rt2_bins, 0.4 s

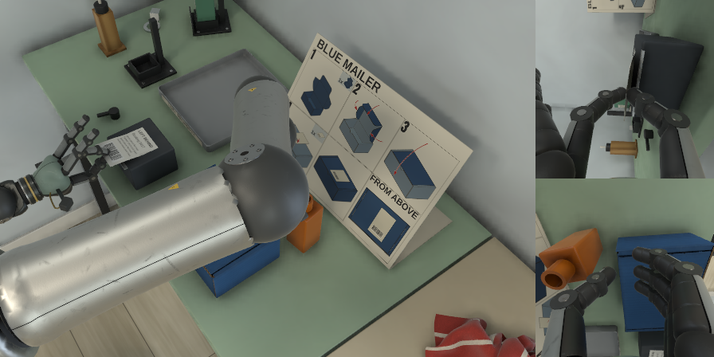R 580 -165 143, 0 -1 -100, -100 7 0, 20, tips 0 -20 145, 23 18 146, 0 18 146, -23 19 147. L 439 228 91, 99 -12 0, 0 0 -100, 0, tips 0 10 145, 23 -95 136, 0 -4 147, -23 -95 135. Base. Camera 179 -617 1041, 40 47 -79, 75 -66 0

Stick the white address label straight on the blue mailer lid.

0 128 128 128 128 128 128 214 128 128 128 128 128 128 128 128 128 128 128 128 121 114 164 128 128 128 255 128 128 128 128 128 128 128 128 128 128 130 128 128 128 128
